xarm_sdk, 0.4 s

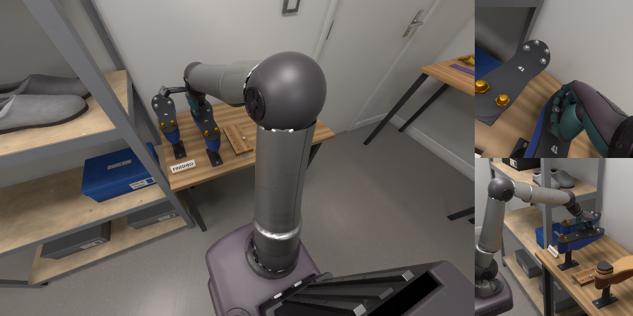R 609 46 167, 0 0 -100, 100 -1 0, 5, tips 14 32 106, 19 61 108, 7 44 66, -10 40 59, -21 39 53. Base. Camera 10 124 626, 56 -25 -79, -40 -91 0
arm.set_servo_cartesian([608.7, 45.7, 166.7, -179.8, -0.1, 89.7])
arm.set_gripper_position(45)
arm.move_thumb(14.0, 32.4, 106.2)
arm.move_index(19.1, 61.4, 108.2)
arm.move_middle(6.7, 43.7, 66.1)
arm.move_ring(-9.7, 40.4, 58.6)
arm.move_little(-20.9, 39.3, 53.3)
base.move(0.0, 0.0, 0.0)

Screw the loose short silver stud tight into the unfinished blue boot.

arm.set_servo_cartesian([607.8, 43.0, 166.9, -180.1, -0.1, 81.6])
arm.set_gripper_position(54)
arm.move_thumb(14.1, 30.2, 106.4)
arm.move_index(19.0, 63.3, 108.2)
arm.move_middle(6.7, 43.7, 66.6)
arm.move_ring(-9.7, 39.6, 59.2)
arm.move_little(-21.0, 39.5, 53.9)
base.move(-0.1, -0.1, 0.0)
